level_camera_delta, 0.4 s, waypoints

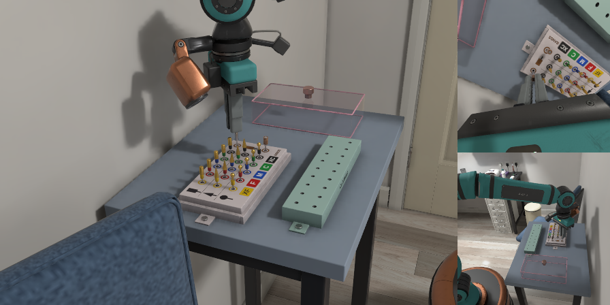R -7 373 811, 0 100 0, 34 0 -94, 7. Camera 442, -2 47 88, 100 5 0

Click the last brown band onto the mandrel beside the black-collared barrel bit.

R502513501499500500515
